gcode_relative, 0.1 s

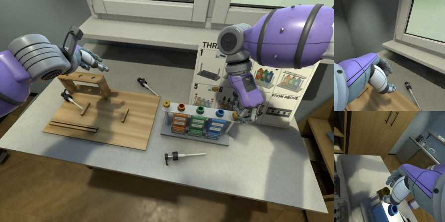R 447 -213 166, -1 1 -100, -87 -49 0, 32, tips 15 23 124, 24 70 126, 7 71 125, -10 40 66. L 563 246 243, 44 -44 -78, -71 -71 0, 34, tips 15 -22 125, 24 -71 125, 7 -71 125, -10 -40 66. Base. Head 3 54. Camera 148 4 572, 58 3 -81, 5 -100 0

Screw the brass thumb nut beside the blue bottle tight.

T1 G91 G1 X-0.7 Y-0.4 Z-2.6 A-0.1 B0.3 C0.3 S31.6
T2 G91 G1 X0.0 Y0.0 Z0.0 A0.0 B0.0 C0.0 S34.1
